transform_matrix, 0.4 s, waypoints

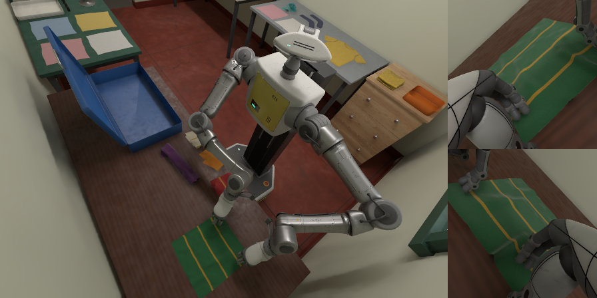R 517 283 812, -7 -3 -100, 93 37 -7, 42, tips 14 22 134, 25 80 136, 7 80 136, -11 43 71. L 514 479 811, -7 1 -100, -99 15 8, 42, tips 14 -22 134, 25 -80 136, 7 -80 136, -11 -43 71. Base. Camera 757 410 1776, -40 -37 -84, -82 56 14
right matrix: -0.370 0.927 -0.068 0.517 0.929 0.368 -0.032 0.283 -0.005 -0.075 -0.997 0.812; gripper: 0.042; thumb: 0.014 0.022 0.134; index: 0.025 0.080 0.136; middle: 0.007 0.080 0.136; ring: -0.011 0.043 0.071
left matrix: -0.146 -0.986 -0.074 0.514 -0.989 0.146 0.014 0.479 -0.003 0.075 -0.997 0.811; gripper: 0.042; thumb: 0.014 -0.022 0.134; index: 0.025 -0.080 0.136; middle: 0.007 -0.080 0.136; ring: -0.011 -0.043 0.071
base: 0.000 0.000 0.000

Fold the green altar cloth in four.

right matrix: -0.351 0.934 -0.066 0.537 0.936 0.349 -0.032 0.267 -0.007 -0.073 -0.997 0.811; gripper: 0.043; middle: 0.007 0.080 0.135
left matrix: -0.165 -0.983 -0.074 0.538 -0.986 0.164 0.013 0.465 0.000 0.076 -0.997 0.811; thumb: 0.014 -0.023 0.134; middle: 0.007 -0.080 0.135; ring: -0.011 -0.043 0.072
base: -0.013 0.004 0.016
